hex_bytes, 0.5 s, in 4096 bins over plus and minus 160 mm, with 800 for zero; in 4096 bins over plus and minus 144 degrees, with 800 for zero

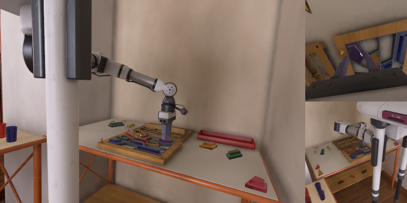R 80 240 802, -1 100 2, -44 1 -90, 47. Base. Camera 297, 1 10 100, 100 -6 0

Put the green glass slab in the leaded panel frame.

CD96D1746809806A1DB21800800800
